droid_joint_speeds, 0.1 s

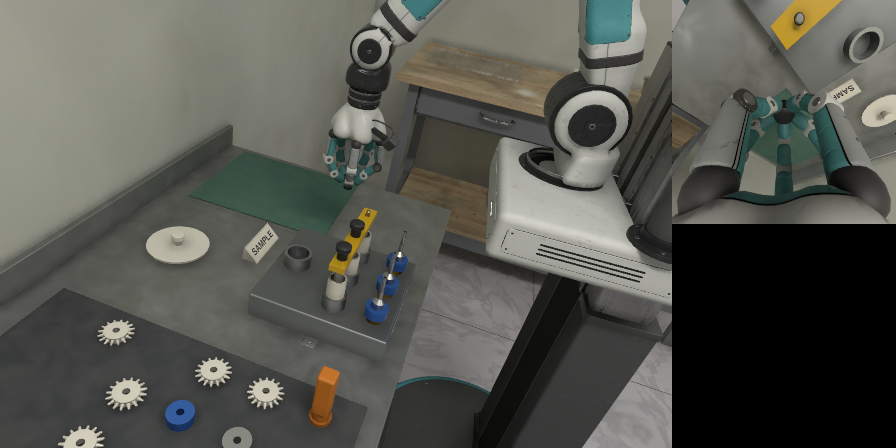R joints -2 10 135 0 35 8, 426 12 184, 0 -1 -100, 99 -11 0, 18, tips 0 -17 145, 16 -5 145, 10 14 146, -10 14 146, -17 -5 145. Torso joints 734. Base. Camera 274 879 638, 15 -82 -54, -95 -27 15

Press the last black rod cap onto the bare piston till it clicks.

[-0.50, -0.46, 0.28, 0.00, 0.17, 0.50, 0.77, 0.000, 0.000, 0.000, 0.000, 0.000, 0.000, 0.000, 0.000, 0.000, 0.000, 0.000, 0.000, 0.000, 0.000, 0.000, 0.000, 0.000, 0.000, 0.00]
